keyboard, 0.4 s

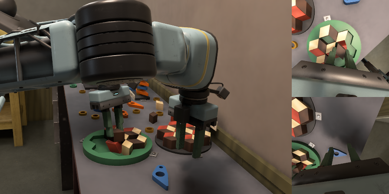R 118 320 628, 0 100 0, 63 0 -77, 43. L -72 338 751, 16 98 -15, -68 0 -73, 27. Base. Camera 401, 1 30 95, 100 -5 0

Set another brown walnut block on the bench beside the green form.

L> d1 f4 w2 x5
